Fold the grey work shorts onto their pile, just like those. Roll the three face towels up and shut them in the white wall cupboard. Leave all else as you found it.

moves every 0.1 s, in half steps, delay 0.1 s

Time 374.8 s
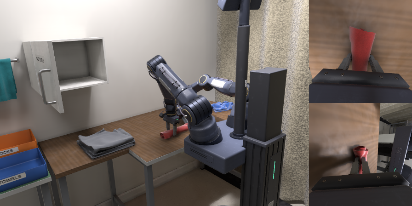C517 R551664645547564439539423450008e582589644 L517666615498600503439497579055e500545569

hold
L500498500500500500497
L500498500
L501498498500500500497
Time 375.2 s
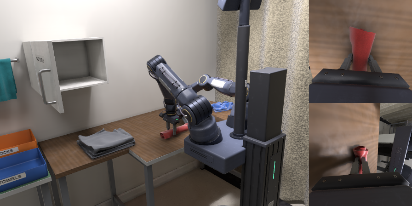C517 R551664645547564439539423450008e582589644 L517666615498600503439497579049e500545569

L501498498
L501498498502500499497
hold
L499500498500500500497
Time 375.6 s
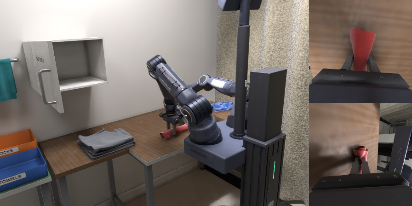C517 R551664645547564439539423450008e582589644 L517666615498600503439496579043e499545568

hold
L502498499500500500497
L502498499
L502498499500500500497
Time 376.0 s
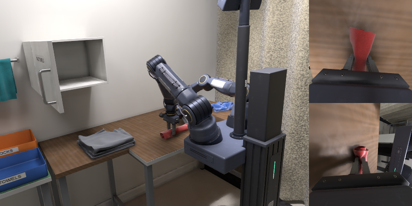C517 R551664645547564439539423450008e582589644 L517666615498600503439497579037e499545568

hold
L501500498500500500497
hold
L499500498500500500497
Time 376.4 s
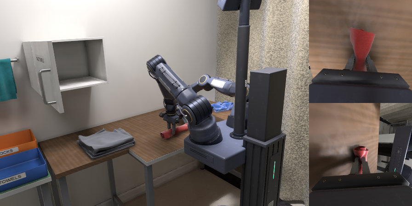C517 R551664645547564439539423450008e582589644 L517666615498600503439497579032e499545569

hold
L500498500501500502497
hold
L501498498500500500497
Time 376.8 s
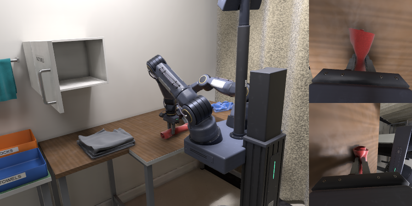C517 R551664645547564439539423450008e582589644 L517666615498600503439496579026e500545569

L501500498
L501500498500500500497
hold
L499500498500500500497
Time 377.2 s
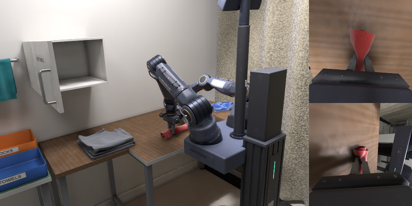C517 R551664645547564439539423450008e582589644 L517666615498600503439497579022e500545569

hold
L500500500500500500497
hold
hold
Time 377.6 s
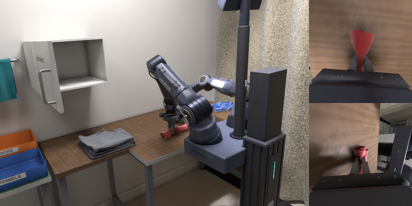C517 R551664645547564439539423450008e582589644 L517666615498600503439497579019e499545569

L501500498
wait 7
R501500498501500502522
hold
R502498499
hold
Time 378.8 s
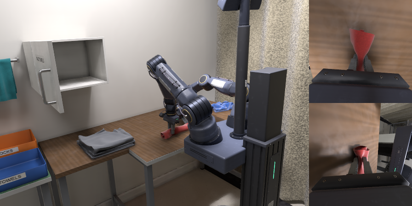C517 R551664645547564439539423450030e583588644 L517666615498600503439497579019e500545569

hold
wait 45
R503496495
R504492493
R506490492
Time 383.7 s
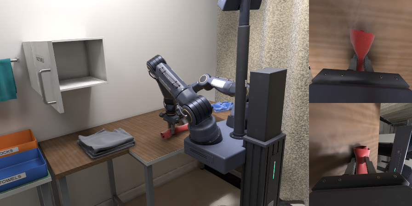C517 R552663644547564439539423449030e583587645 L517666615498600503439497579018e500545569

hold
hold
hold
R495496505503500503500
R486492518510500508500
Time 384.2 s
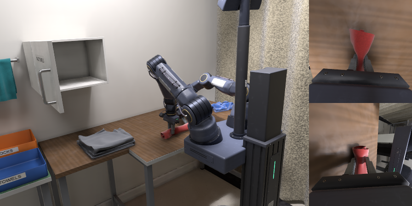C517 R552663644547564439539423449030e584586645 L517666615498600503439497579018e500545569

R482486524518500512500
R484484519521500515500
R489478505523500517500
R488472495526500520500
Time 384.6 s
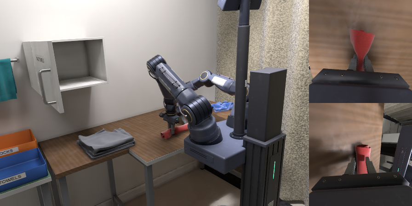C517 R549660648541575447546433441030e586577645 L517666615498600503439497579018e500545569

R486470487529500521500
R487472481527500522500
R486478479527500522533e535434491
R488486480526500520500
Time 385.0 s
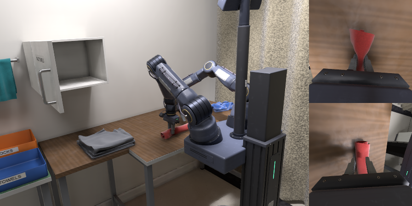C517 R546655645528589463554454430030e594561643 L517666615498600503439497579018e500545569

R491494482528500519500
R492500479529500521500
R496502478527500522500
R498500476527500522500
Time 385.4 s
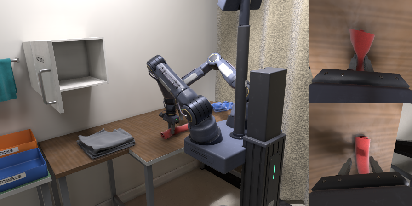C517 R544654641514597482560477423063e598550639 L517666615498600503439497579018e500545569

R500500475527500522500
R501500473529500521500
R504500476521500515500
R502498485510500508500
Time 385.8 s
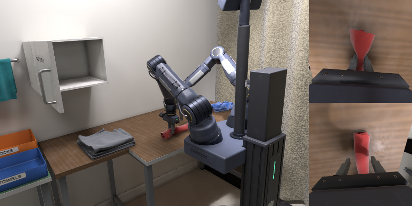C517 R544654636499600501561501421063e600540633 L517666615498600503439497579018e500545569

hold
hold
hold
R499512498
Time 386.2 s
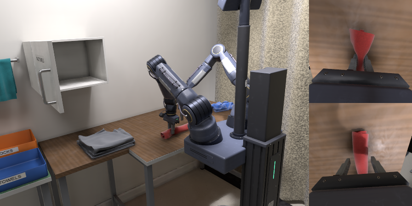C517 R544654635498600503561504421063e600539632 L517666615498600503439497579018e500545569

R499524498498500501500
R499530498
R502528499
R502528499
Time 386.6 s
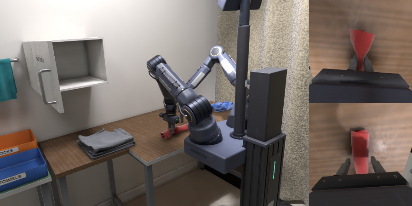C517 R544660635498600502561503421063e597542634 L517666615498600503439497579018e500545569

R501530498
R501530498
R499526498500500500497
hold
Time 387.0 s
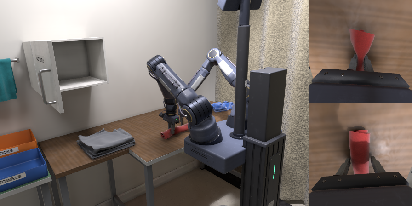C517 R544666635498600502561503421063e594546635 L517666615498600503439497579018e500545569

hold
hold
R501496498500500500497
hold
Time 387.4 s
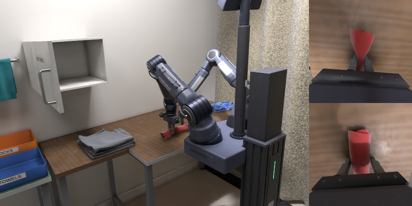C517 R544667635498600502561503421057e594546635 L517666615498600503439497579018e500545569

R502496499500500500497
R502496499
R501494498500500500497
R499496498
